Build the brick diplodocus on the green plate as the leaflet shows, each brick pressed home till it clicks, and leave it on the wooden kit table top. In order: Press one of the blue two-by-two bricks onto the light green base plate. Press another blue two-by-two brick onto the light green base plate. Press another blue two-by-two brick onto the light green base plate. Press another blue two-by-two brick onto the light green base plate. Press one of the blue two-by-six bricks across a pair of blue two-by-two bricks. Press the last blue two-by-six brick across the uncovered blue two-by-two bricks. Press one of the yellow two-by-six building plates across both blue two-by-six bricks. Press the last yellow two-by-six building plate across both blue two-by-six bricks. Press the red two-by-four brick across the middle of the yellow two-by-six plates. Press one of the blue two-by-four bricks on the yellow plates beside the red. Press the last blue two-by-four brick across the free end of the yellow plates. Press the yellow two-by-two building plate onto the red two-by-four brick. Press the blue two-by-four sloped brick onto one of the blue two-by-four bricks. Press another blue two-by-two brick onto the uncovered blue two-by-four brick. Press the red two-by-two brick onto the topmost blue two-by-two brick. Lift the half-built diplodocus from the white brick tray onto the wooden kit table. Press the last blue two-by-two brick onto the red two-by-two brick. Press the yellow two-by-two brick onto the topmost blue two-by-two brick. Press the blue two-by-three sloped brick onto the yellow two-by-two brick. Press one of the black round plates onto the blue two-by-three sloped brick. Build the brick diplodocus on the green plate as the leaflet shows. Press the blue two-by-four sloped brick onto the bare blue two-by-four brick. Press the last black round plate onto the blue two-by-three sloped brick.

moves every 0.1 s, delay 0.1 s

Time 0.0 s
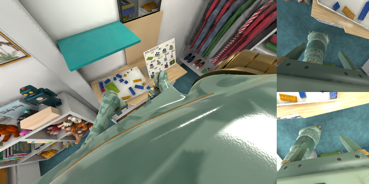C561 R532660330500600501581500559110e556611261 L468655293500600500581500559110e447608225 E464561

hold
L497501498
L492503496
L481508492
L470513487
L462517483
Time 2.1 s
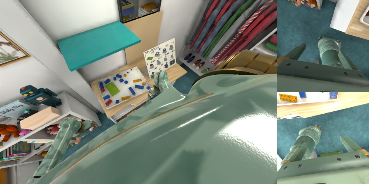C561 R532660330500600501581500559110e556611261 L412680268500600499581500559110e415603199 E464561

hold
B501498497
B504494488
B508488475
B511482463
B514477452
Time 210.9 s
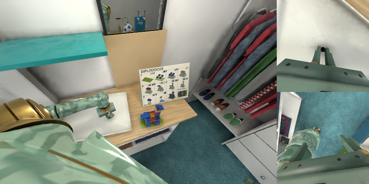C547 R598664232501600501586500448110e543614184 L448659334500600499413499450015e394586291 E531547

L505504510501497500500
L501503503
L500502500
hold
hold
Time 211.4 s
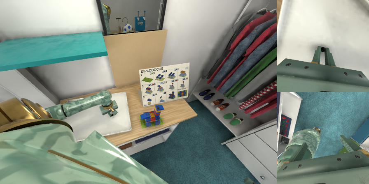C547 R598664232501600501586500448110e543614184 L450660337500600500415500448015e396588292 E531547

L500500500500500500517
hold
hold
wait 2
L500498499499497499500
L500497499497493497500
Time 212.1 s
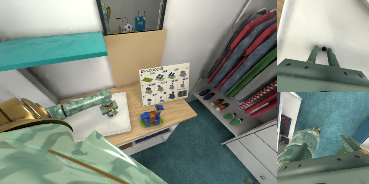C547 R598664232501600501586500448110e543614184 L450660337500600500415500448032e396588292 E531547

L500496499495488496500
L500497499493485495500
L500497500493484494500
L500498499493484493500
L500498499494484493500e497500494
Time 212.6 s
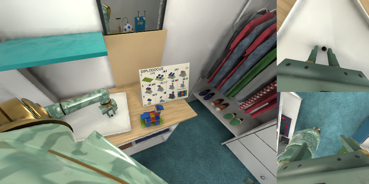C547 R598664232501600501586500448110e543614184 L450659336509599491430500429032e395586292 E531547

L500499499495484493500
L501499499495483493500
L501499500495483492500
L500499500495484492500
L500499499496484492500
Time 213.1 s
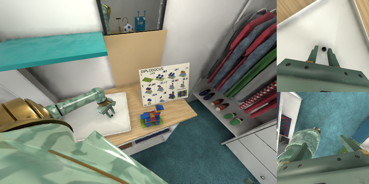C547 R598664232501600501586500448110e543614184 L450658336524596487451500413032e394586289 E531547

L500499499497484492500
L500499499497484491500
L501500500498484491500
L501500500498483491500e499508479
L500500499499484491500
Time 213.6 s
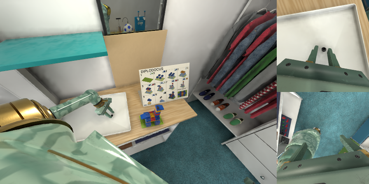C547 R598664232501600501586500448110e543614184 L450658336542590491479500402032e391587282 E531547

L500500499500485492500
L500500500500489494500
L500500501500492496500
L499501500500496498500
hold
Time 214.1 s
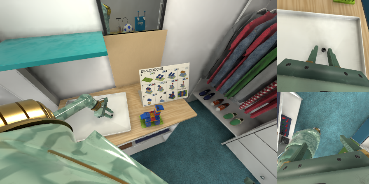C547 R598664232501600501586500448110e543614184 L450658336554584502503500400032e391590272 E531547

hold
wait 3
L502499500
hold
hold
hold
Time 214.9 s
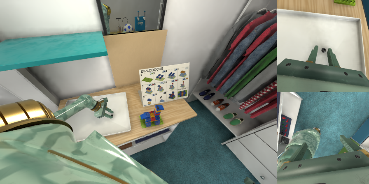C547 R598664232501600501586500448110e543614184 L451658336554584502503500400032e391590272 E531547

L501501499500502499497
L502502498500507499500
L503502497500508500500
L502502499
L501503499
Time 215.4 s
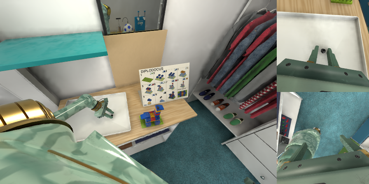C547 R598664232501600501586500448110e543614184 L451659335555584498495500400029e392590275 E531547

L500500500
L500499499500500500500
L500500500
hold
hold
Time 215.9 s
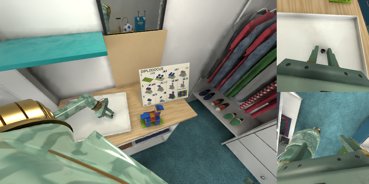C547 R598664232501600501586500448110e543614184 L451659335555584497495500400029e392590275 E531547

hold
L498499500500500500495
L497499500500500500483
L497499500
hold
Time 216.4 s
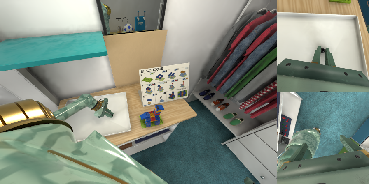C547 R598664232501600501586500448110e543614184 L451658335555584497495500400015e392590275 E531547

hold
hold
hold
L500498499500504506500
L500496499501508512500
L501495500503512520500
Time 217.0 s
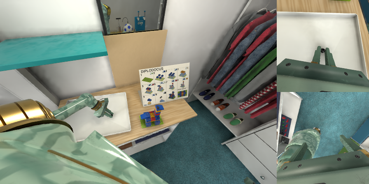C547 R598664232501600501586500448110e543614184 L450658335550587496491500400015e391589276 E531547

L501497500504516525500
L499498500507519530500e509495532
L498499500510520532500
L499498500513520533500
L499497501515521532500e523516514
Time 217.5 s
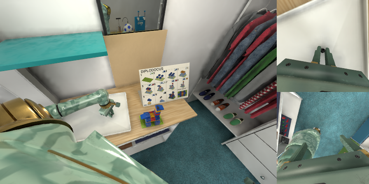C547 R598664232501600501586500448110e543614184 L450657335496600502457500410015e395586292 E531547

L499497501518521531500
L499498500520521530500
L500499500523521527500
L500500500524521525500
L500502500523519522500
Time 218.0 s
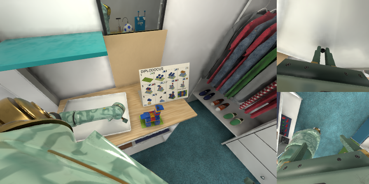C547 R598664232501600501586500448110e543614184 L450656336458578546426500432015e405596291 E531547

L500503500521516517500
L500502500516512512500
L500501500511508508500
L500501500506504504500
hold
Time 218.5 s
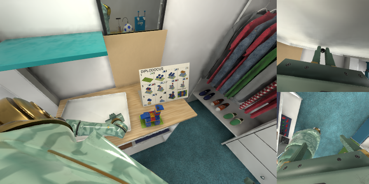C547 R598664232501600501586500448110e543614184 L450657336456554572415499448015e408599289 E531547

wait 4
L499500500
hold
hold
hold
L500500500
L500501500
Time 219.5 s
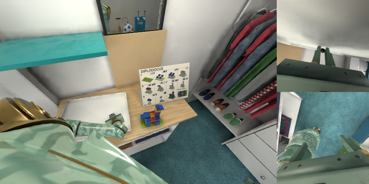C547 R598664232501600501586500448110e543614184 L450657336456553572415500448015e408599289 E531547

L500502500
hold
L500501500
L500502500
hold
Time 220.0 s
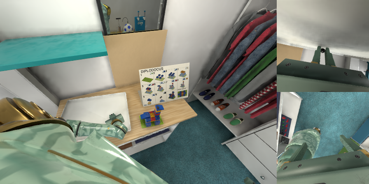C547 R598664232501600501586500448110e543614184 L450658336456553572414500448015e408599289 E531547

L500500500
hold
hold
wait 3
L500500500500500500510
L500500500500500500504
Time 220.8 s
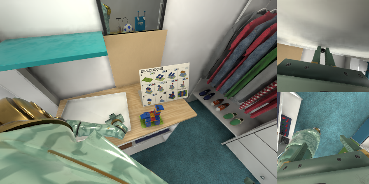C547 R598664232501600501586500448110e543614184 L450658336456553572415500448015e408599289 E531547

hold
hold
L500500500500500500506
hold
hold
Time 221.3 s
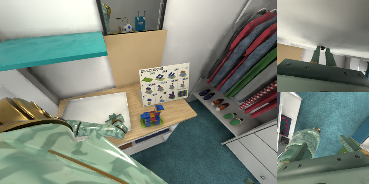C547 R598664232501600501586500448110e543614184 L450658336456553572415500448025e409599289 E531547

hold
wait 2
L500499500497502499500
L500497500493503498500
L500496500490504496500
L500495500487505495500
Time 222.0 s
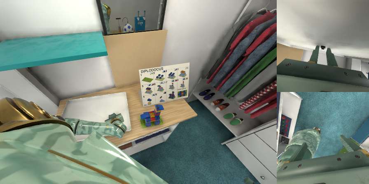C547 R598664232501600501586500448110e543614184 L450657336460560569413498451025e406596292 E531547

L500495500485507495500
L501495500485507495500
L501495500485506495500
L501495500485506495500
L500496500484507494500
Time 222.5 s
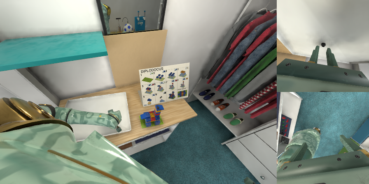C547 R598664232501600501586500448110e543614184 L450655336472578556408495461025e399587298 E531547

L500496500485507494500
L501497500485506495500
L501497500485506495500
L501497501485506495500
L500497500485506495500
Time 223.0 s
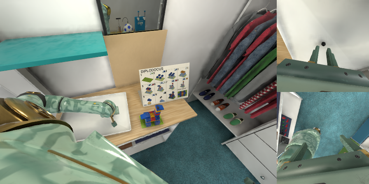C547 R598664232501600501586500448110e543614184 L450653336487594532403495475025e393572305 E531547

L500498500484507495500
L501498500485507494500
L501498500486506494500
L500498500486505495500
L500499500489504497500
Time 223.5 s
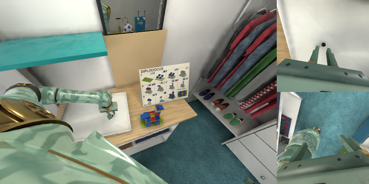C547 R598664232501600501586500448110e543614184 L450652336498600507401499487025e392565308 E531547

L501499500493503498500
L501500499496502498500
L500500499
hold
hold
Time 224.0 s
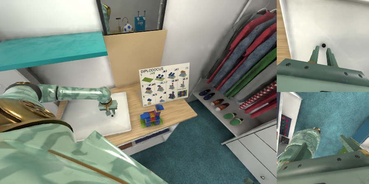C547 R598664232501600501586500448110e543614184 L450652336501600500401501490025e392565308 E531547

L498504500
L497509500
L498513500
L500514500
L500512500
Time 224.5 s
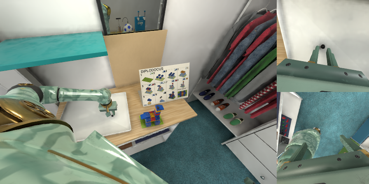C547 R598664232501600501586500448110e543614184 L450656336501600500401501490025e392566308 E531547

L500508500
hold
hold
hold
L500500500500500501475
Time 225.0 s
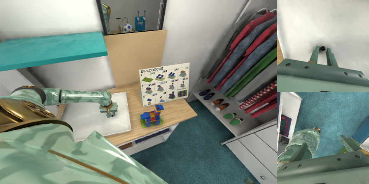C547 R598664232501600501586500448110e543614184 L450659336501600500401501490025e393569307 E531547

hold
L500500500500500500500
hold
L505496499
L513488499
L525479499500499500500
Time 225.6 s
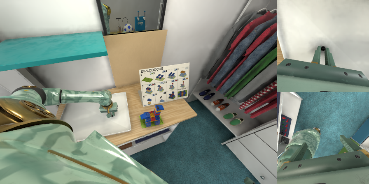C547 R598664232501600501586500448110e543614184 L451658336500600500401500490014e394569308 E531547

L537474498
L545471498500498500500
L547471498
L547471498500498500500
L548471497
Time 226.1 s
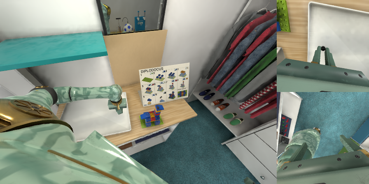C547 R598664232501600501586500448110e543614184 L471644335500600500401500487014e406576315 E531547

L548471497500499500500
L548471497500498500500
L548471498
L548471498500498499500
L548472497
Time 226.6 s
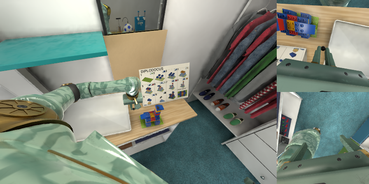C547 R598664232501600501586500448110e543614184 L494631334500600501401500484014e423579323 E531547

L548473497500499500500
L548474497499498500500
L548475497
L542482498500499499500e542492504
L531491498500499499500e532498499
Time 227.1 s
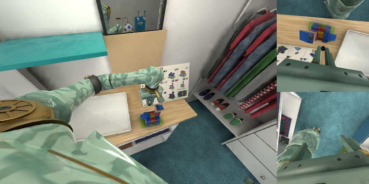C547 R598664232501600501586500448110e542614184 L522616333500600500402500481014e452572332 E531547

L519500499
L508504500
L501504500
L499503500
hold
